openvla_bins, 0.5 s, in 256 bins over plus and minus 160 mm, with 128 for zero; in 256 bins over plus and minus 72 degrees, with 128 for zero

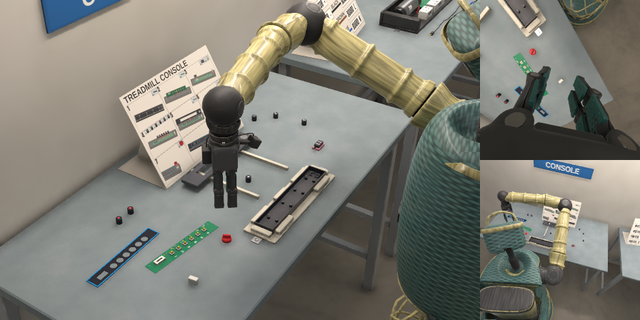R -35 77 1499, 0 82 57, 7 56 -82, 45. Base. Camera 1171, 0 -82 -57

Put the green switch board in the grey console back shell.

67 160 208 128 84 97 102 128 128 128
